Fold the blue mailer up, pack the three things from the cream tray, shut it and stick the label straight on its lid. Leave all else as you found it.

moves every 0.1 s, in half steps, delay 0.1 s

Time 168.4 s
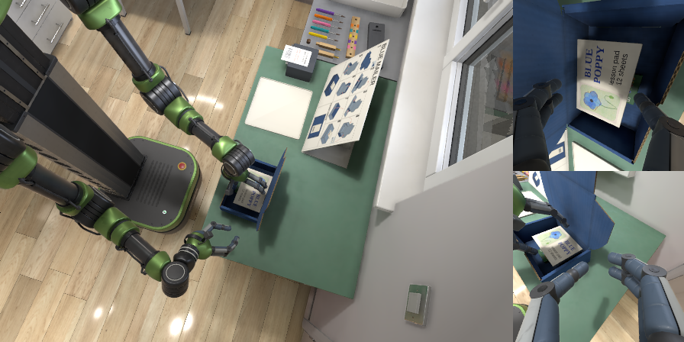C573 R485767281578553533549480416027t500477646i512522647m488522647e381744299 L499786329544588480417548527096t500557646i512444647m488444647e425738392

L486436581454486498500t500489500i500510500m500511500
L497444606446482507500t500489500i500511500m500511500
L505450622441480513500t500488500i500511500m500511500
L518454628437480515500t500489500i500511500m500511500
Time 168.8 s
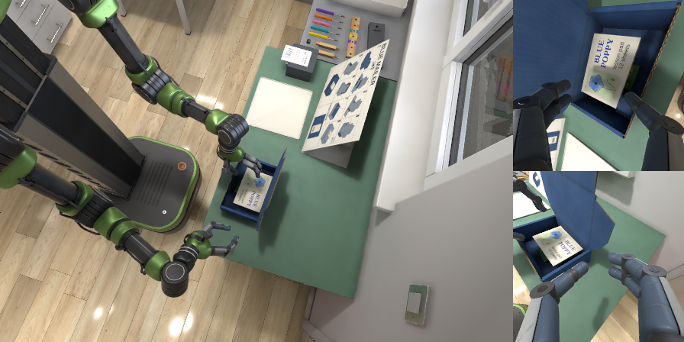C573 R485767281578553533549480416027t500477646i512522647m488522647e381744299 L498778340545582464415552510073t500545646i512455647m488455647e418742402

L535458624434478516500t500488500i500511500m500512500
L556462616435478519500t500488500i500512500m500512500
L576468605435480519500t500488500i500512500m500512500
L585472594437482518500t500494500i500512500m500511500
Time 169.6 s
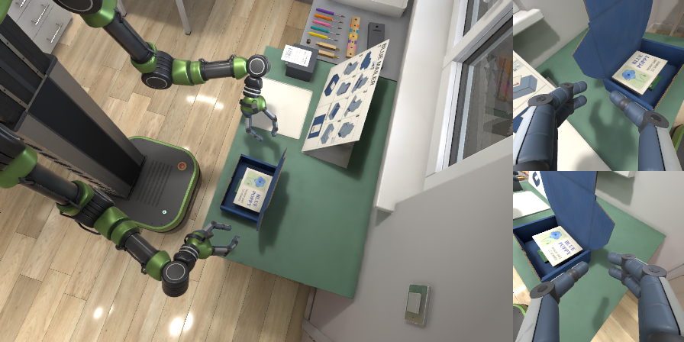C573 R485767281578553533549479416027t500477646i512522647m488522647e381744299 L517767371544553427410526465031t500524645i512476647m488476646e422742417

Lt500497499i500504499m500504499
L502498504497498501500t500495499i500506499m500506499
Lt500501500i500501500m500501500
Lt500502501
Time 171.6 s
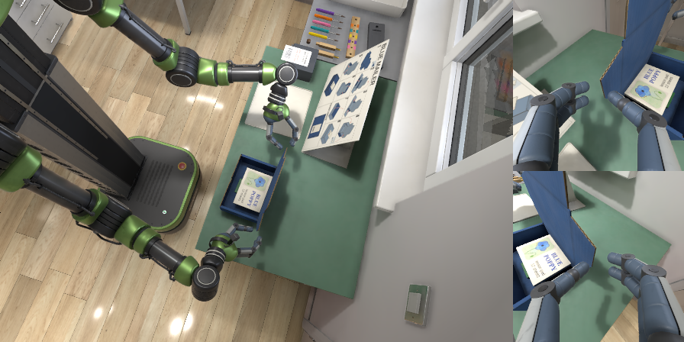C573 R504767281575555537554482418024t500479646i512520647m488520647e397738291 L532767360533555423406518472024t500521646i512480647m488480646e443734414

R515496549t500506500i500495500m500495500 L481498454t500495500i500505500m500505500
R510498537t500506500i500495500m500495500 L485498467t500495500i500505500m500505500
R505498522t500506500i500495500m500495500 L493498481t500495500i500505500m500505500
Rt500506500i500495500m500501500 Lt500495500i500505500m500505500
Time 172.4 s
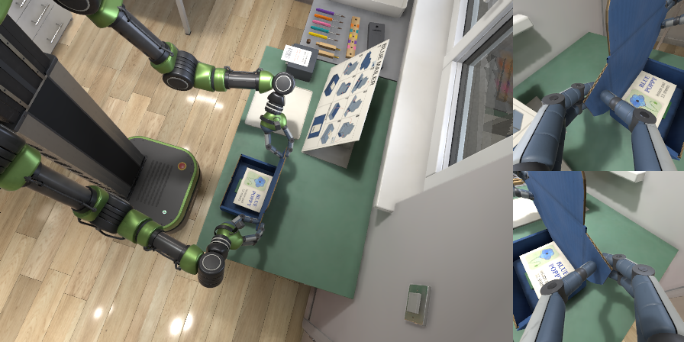C573 R507767289575555537553482417007t500488646i512509647m488516647e398739294 L530767352533555423406519472005t500511646i512491647m488487647e442735411

R493500503t500509497i500496498m500493498 L493498503t500495498i500503498m500506498
R492498505t500514494i500493496m500490497 L492498502499500502500t500489496i500505497m500509497
R490498505i500491496m500490497 L487498502499496502500t500485493i500508495m500512496
R487498506500504500500i500490496 L485498502501492503500t500487494
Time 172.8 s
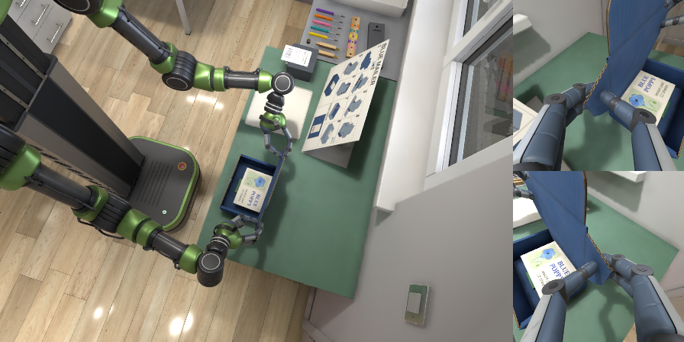C573 R506767290575555537554482418001t500492645i512508646m488512646e397739295 L529767352533555423406518472001t500509645i512492646m488489646e441735411

R483496508501512503500t500511495i500490496 L480496502501480505500
R480496514504522505500 L477496500502470508500
R480496518506536509500 L472496497500460512500
R481496524508546510500 L471496494499452513500
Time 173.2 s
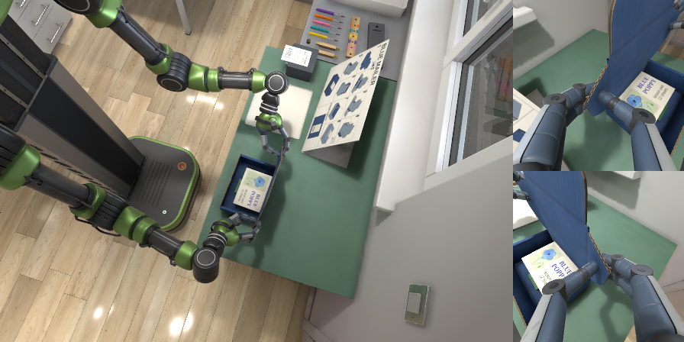C573 R504767291577556530546484413000t500493644i512508646m488511646e392741298 L526767352541557429410515460000t500508644i512493646m488489646e433739411

R484496526510554511500 L471494490496448514500
R486496527513556510500 L473494486496446514500
R490496529514556508500 L474496482493446515500
R491496530516556505500i500489495 L476496481492446514500
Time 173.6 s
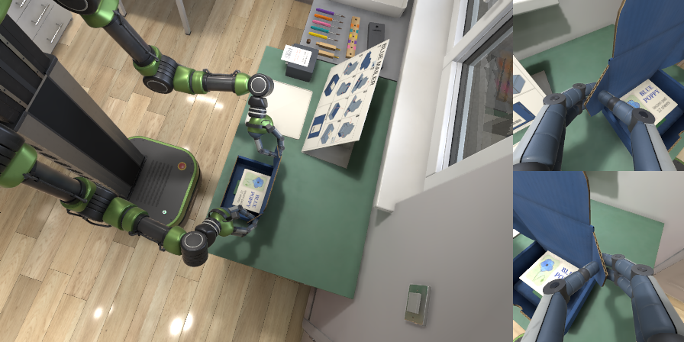C573 R502767294579560513523491403000t500494644i512509646m488510645e384744303 L523766351553560440421509439000t500507644i512493645m488488647e424742412

R495496532517556503500 L477496479490446513500t500491496i500508497m500513495
R496498533518556501500 L479496478487446511500
R499498532517554499500 L480496476486446508500
R499500532516552496500 L480498476484450504500
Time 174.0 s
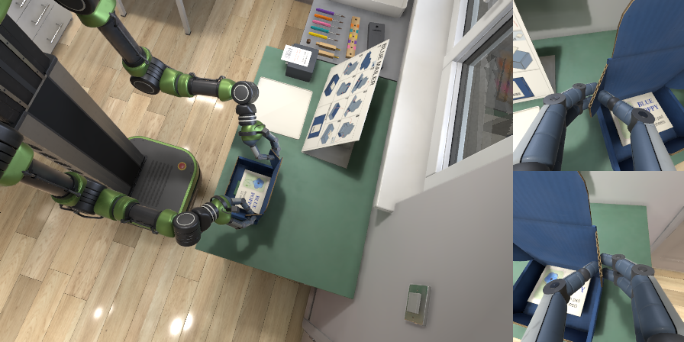C573 R501766298578561492489500401000t500494644i512509646m488509645e373745308 L520766348565561456445499417000t500507644i512493645m488490646e411745412

R494502529512544488500 L478502482482458496500
R487506529506536478500 L472506488481468486500m500509497
R475512525498522468500 L466512498480480471500
R467518524490512459500 L461518507479488461500
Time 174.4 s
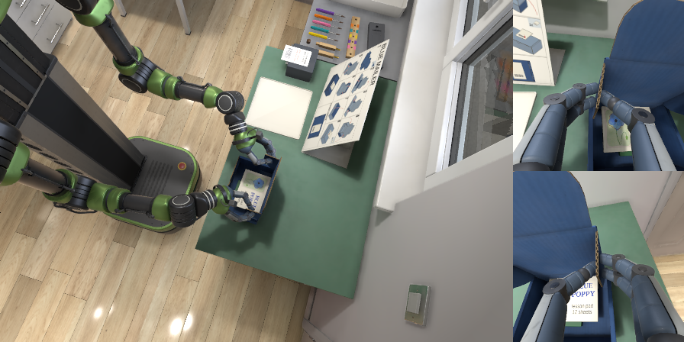C573 R500767302580555477469507405000t500493644i512509646m488509645e365746311 L517767346576554464462493408000t500507644i512493645m488491646e401746415

R460524520486504454500 L458524512479496454500
R458530519482502452500i500488495m500497499 L457530516480498453500
R457534516483500455500 L459534517483500455500
R459538513484500460500 L462538517486500461500
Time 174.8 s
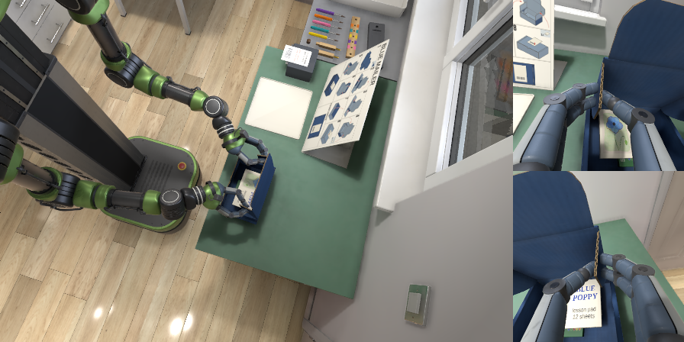C573 R495769304590535473469508405000t500493644i512509646m488509645e355745312 L511769348586534461462492408000t500508645i512493646m488491645e392746419

R463540510487500471500 L465540516490500470500
R466540510491498480500 L469542516493502481500
R471538508 L473540514497504489500
R474536508496494495500 L478538513
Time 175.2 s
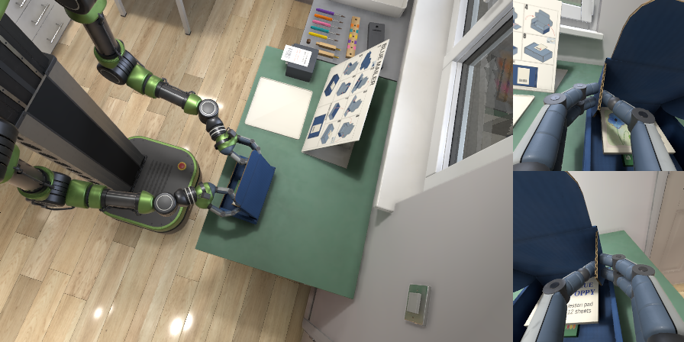C573 R490774306594518472470507405000t500493644i512508645m488509645e349744312 L506774350590518460460493409000t500508645i512494645m488491646e386745421

R482530506 L486532508501504498500
R490522505497496501500 L490524505503502499500
R494516506 L495518504
hold
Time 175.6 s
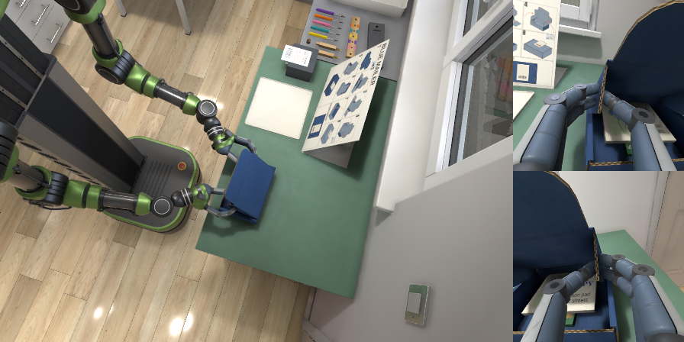C573 R486778306595516473472506404000t500493644i512508645m488510645e347744312 L503778351589516458458494409000t500508645i512494645m488491646e384745422

R500506504499498502500
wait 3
Rt500505498i500495498m500498499 Lt500483491i500511496m500513494
Rt500499500i500499500m500499500 Lt500477486i500515493m500518490
Rt500498500i500501500m500502500 Lt500476486i500516493
Rt500497500i500502500m500503500 Lm500518490
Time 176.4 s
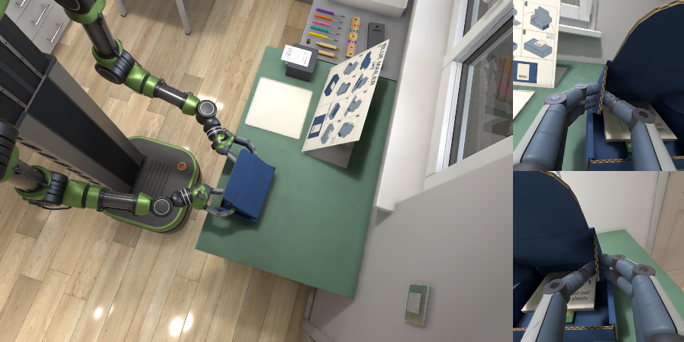C573 R486779306595517473472506404000t500493645i512509645m488510646e347744312 L503778351589516458458494409000t500508644i512494645m488492646e384745422

Rt500496500i500503500m500504500
Rt500490500i500508500m500509500
Rt500486500i500515500m500515500
R502500501i500516500m500516500
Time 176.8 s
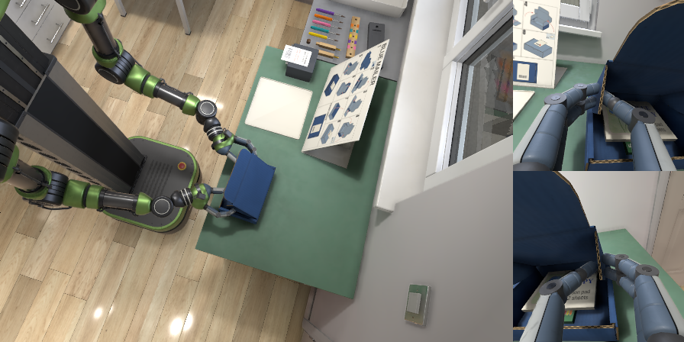C573 R486779307595517474472506404013t500486645i512515646m488517646e347744312 L503778351589516458458494409000t500507644i512495644m488492646e384745422

Rt500492501i500509501m500509501
Ri500501501m500500501
Rm500496501
R500500500499500502500m500496500
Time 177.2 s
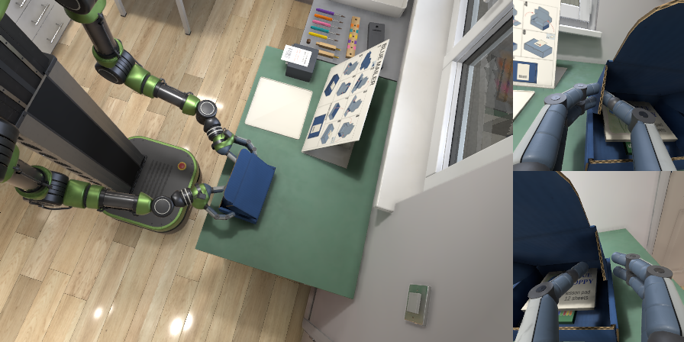C573 R487779307595517474473506404034t500476645i512527646m488528647e347744312 L503778351589516458458494409000t500507644i512495644m488492646e384745422

R491500504500500507500
R479498508503502518500
R462496512505504531500
R447494510506506544500
